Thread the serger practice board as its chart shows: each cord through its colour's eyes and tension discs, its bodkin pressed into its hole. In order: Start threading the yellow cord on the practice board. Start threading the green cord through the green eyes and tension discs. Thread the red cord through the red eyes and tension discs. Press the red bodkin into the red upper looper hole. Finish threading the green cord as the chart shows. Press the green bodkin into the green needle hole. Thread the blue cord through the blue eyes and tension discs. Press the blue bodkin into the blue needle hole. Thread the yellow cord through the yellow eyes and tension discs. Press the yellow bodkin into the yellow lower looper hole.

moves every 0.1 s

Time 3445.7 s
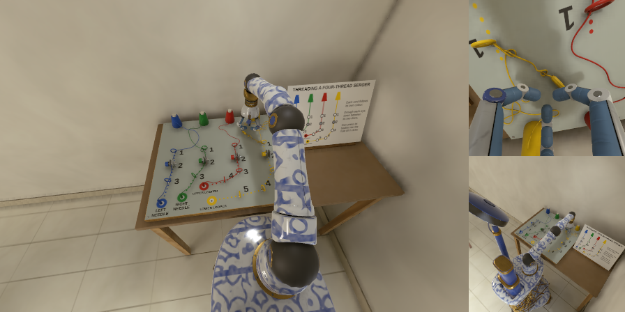C551 R520656418500600500422500563022t500481633i516509633m484509633e536580339 E494551

R498496498503513503500
R498496496504516504500
R498498497504516504500
R499499497503516504500e508488492
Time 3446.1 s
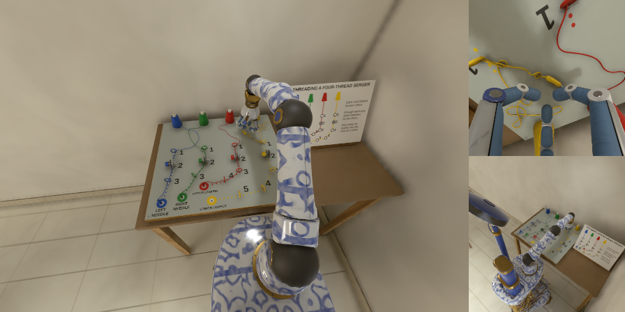C551 R519655417496600507439492579022t500481633i516509633m484509633e538574336 E494551

R498500497503516505500
R497500497503516505500
R498499497503516505500
R498500497503516505500
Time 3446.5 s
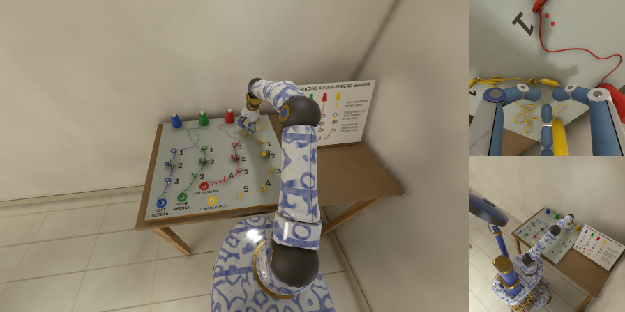C551 R518655415491599513461484591022t500481633i516509633m484509633e540569332 E494551

R498500497503515506500
R498500497503515506500
R498500497502516506500
R498501497502516507500
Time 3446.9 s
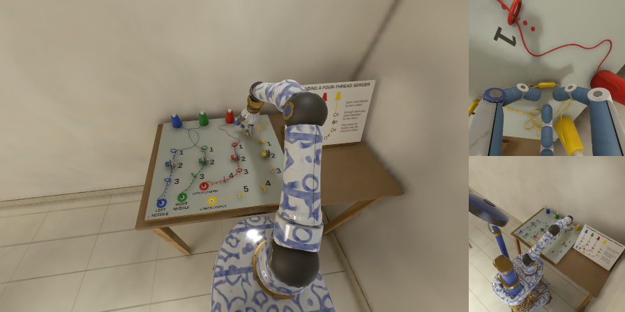C551 R516655414487597520486478597022t500481633i516509633m484509633e541564329 E494551

R498501497502515507500
R499501496502515507500
R498501496502515507500
R498501497501515507500
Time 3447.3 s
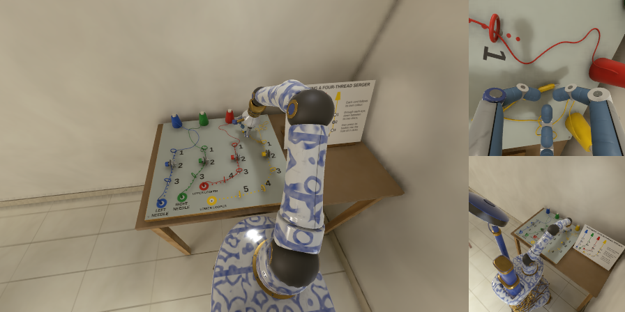C551 R515656413482595527511475596022t500481633i516509633m484509633e541561326 E494551

R498501497501515508500
R498501497501515508500
R498501497501515508500
R497501497501514509500
